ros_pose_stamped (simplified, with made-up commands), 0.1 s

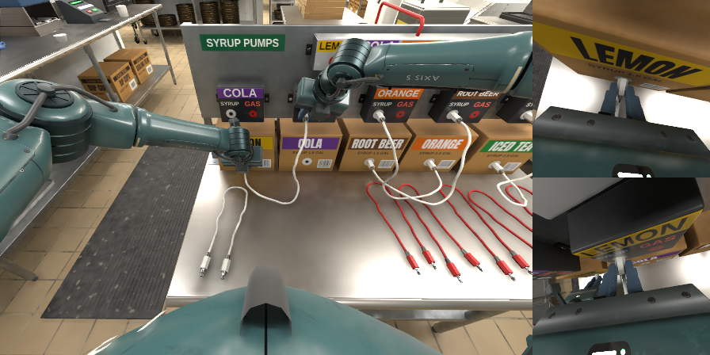R 623 -107 225, 59 17 -79, -1 -98 -22, 16. L 623 65 52, 57 0 -82, -1 -100 0, 16. Base. Head 0 46. Camera 108 -1 520, 70 0 -72, 0 -100 0
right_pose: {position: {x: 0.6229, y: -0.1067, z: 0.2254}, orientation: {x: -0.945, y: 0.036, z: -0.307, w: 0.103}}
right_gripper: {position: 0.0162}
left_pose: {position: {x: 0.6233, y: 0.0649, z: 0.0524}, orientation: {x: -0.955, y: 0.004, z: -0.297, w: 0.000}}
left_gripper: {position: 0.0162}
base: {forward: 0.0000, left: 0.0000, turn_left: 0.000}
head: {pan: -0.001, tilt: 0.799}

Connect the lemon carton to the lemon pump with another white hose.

right_pose: {position: {x: 0.6347, y: -0.1049, z: 0.2263}, orientation: {x: -0.945, y: 0.023, z: -0.321, w: 0.066}}
right_gripper: {position: 0.0000}
left_pose: {position: {x: 0.6213, y: 0.0647, z: 0.0525}, orientation: {x: -0.955, y: 0.003, z: -0.296, w: 0.001}}
left_gripper: {position: 0.0001}
base: {forward: -0.0002, left: 0.0000, turn_left: 0.000}
head: {pan: -0.003, tilt: 0.798}
